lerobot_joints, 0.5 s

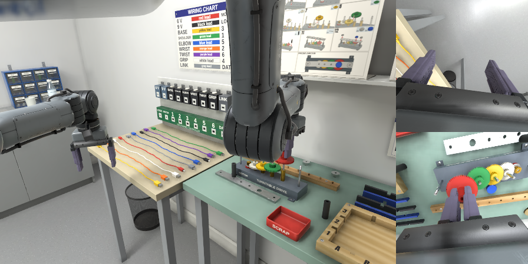R joints 2 0 40 94 -11 -96 28, 363 -487 911, 0 0 -100, 84 54 0, 12. L joints 11 -4 -17 80 2 -92 16, 481 108 896, 0 0 -100, 0 100 0, 94. Torso joints 609. Base. Camera -295 -109 1261, 93 -15 -35, -18 -98 -5
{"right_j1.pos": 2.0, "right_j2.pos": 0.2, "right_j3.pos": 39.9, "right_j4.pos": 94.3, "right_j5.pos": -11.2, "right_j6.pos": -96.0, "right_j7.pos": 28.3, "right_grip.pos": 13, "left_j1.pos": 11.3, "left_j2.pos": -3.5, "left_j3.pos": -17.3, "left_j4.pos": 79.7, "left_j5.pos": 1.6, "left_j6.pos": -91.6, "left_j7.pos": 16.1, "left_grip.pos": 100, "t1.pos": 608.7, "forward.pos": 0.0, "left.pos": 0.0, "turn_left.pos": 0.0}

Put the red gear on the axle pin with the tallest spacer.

{"right_j1.pos": 1.7, "right_j2.pos": 0.4, "right_j3.pos": 39.7, "right_j4.pos": 92.5, "right_j5.pos": -11.0, "right_j6.pos": -94.0, "right_j7.pos": 28.5, "right_grip.pos": 0, "left_j1.pos": 11.4, "left_j2.pos": -3.6, "left_j3.pos": -17.3, "left_j4.pos": 79.7, "left_j5.pos": 1.6, "left_j6.pos": -91.6, "left_j7.pos": 16.1, "left_grip.pos": 100, "t1.pos": 608.7, "forward.pos": 0.1, "left.pos": 0.0, "turn_left.pos": 0.0}
